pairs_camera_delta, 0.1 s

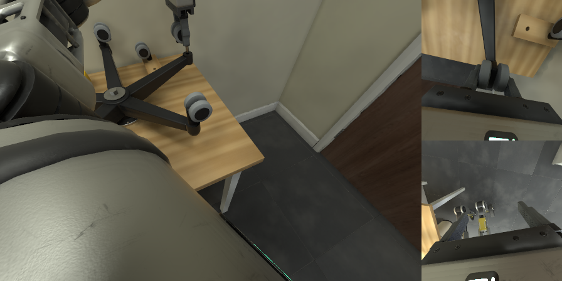R 432 104 96, 0 58 81, 73 56 -40, 110. L -90 -331 521, 0 58 81, -43 -73 53, 45. Base. Head 43 54. Camera 389, 0 -58 -81

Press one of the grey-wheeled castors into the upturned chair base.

R: position x=+0 y=+0 z=+0 | L: position x=+0 y=+6 z=+9 rotation rx=+0.0 ry=+0.0 rz=+0.0 grip=-10 | base forward=+0 left=+0 turn_left=+0.0 | head pan=-0.1 tilt=+0.0
